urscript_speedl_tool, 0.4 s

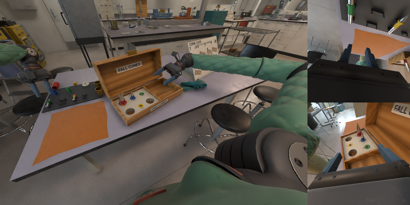R 42 322 563, -83 36 -42, -45 0 89, 110. L -594 348 440, 25 82 -52, 90 0 44, 40. Base. Head -29 43. Camera 464, 0 68 73, 100 0 0

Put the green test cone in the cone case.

speedl(in_tool([0.000, 0.000, 0.000, 0.00, 0.00, 0.00]), a=5) # right
rq_move(0) # right
speedl(in_tool([0.160, -0.087, 0.026, 0.00, -0.32, 0.03]), a=5) # left
rq_move(162) # left
set_base([0.000, 0.000, 0.000])
set_head([0.00, 0.00])
